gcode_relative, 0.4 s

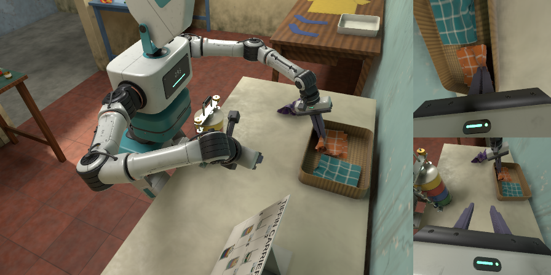R 507 -237 229, 14 69 -71, 98 -20 0, 49. L 701 154 45, 40 -1 -92, -91 3 -40, 3. Base. Camera 661 -837 855, -33 67 -66, 92 39 -6

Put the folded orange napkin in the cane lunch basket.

T2 G91 G1 X-0.6 Y-0.5 Z-1.1 A0.2 B0.4 C0.0 S16.2
